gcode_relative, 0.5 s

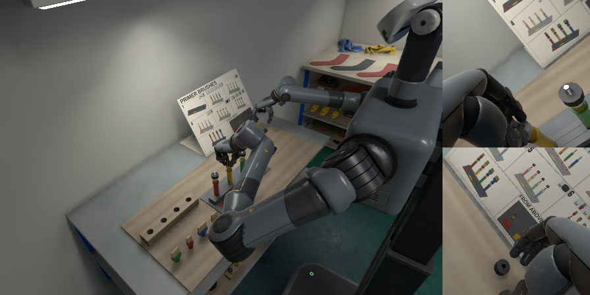R 596 -354 84, 0 0 -100, 97 26 0, 46, tips 17 16 124, 26 78 125, 6 78 124, -13 40 66. L 515 65 157, 3 0 -100, -99 12 -3, 8, tips 17 -34 123, 25 -59 125, 6 -57 124, -13 -41 60. Camera 38 711 875, 48 -61 -63, -81 -58 -6

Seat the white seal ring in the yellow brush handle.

T1 G91 G1 X30.2 Y9.5 Z-21.3 A-0.1 B0.1 C-0.7 S45.7
T2 G91 G1 X0.3 Y-0.3 Z-4.0 A-0.3 B1.1 C-24.6 S13.2
T2 M100 (index) 0.0 -1.0 0.0
T2 M100 (middle) 0.0 -3.0 0.3
T2 M100 (ring) 0.0 0.8 2.6
